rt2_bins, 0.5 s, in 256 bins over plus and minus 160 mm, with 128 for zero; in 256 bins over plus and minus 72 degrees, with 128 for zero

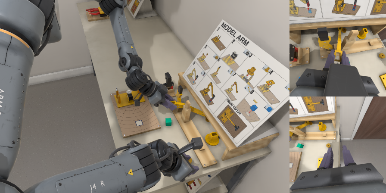R 376 -406 156, 63 12 -77, 19 -98 0, 32. L 457 -92 77, 71 -24 -66, -32 -95 0, 22. Base. Camera 140 -680 793, 21 67 -71, 95 -30 1

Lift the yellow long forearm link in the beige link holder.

0 128 128 128 128 128 128 168 133 133 128 128 128 113 254 128 128 128
